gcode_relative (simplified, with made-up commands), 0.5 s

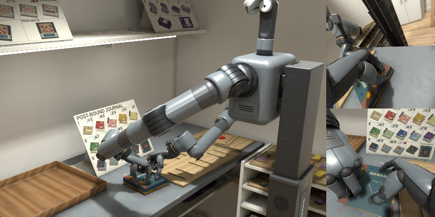R 450 182 46, 9 51 -85, 97 -23 -4, 55, tips 20 -2 123, 28 94 125, 6 44 74, -13 41 65. L 430 274 49, -4 -3 -100, 65 76 -5, 11, tips 18 -35 123, 25 -61 123, 6 -64 124, -13 -42 57. Base. Camera -517 1480 806, 55 -79 -27, -82 -58 3

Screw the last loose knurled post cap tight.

T1 G91 G1 X0.7 Y-0.2 Z0.0 A0.0 B0.0 C0.0 S52.4
T2 G91 G1 X-0.9 Y-4.9 Z-0.2 A0.3 B-1.0 C60.2 S0.0
T2 M100 (thumb) -0.4 -1.8 -0.8
T2 M100 (index) -0.1 -1.3 0.4
T2 M100 (middle) 0.0 -0.2 -0.2
T2 M100 (ring) 0.0 1.4 7.1
M100 (base) -0.1 0.0 0.1
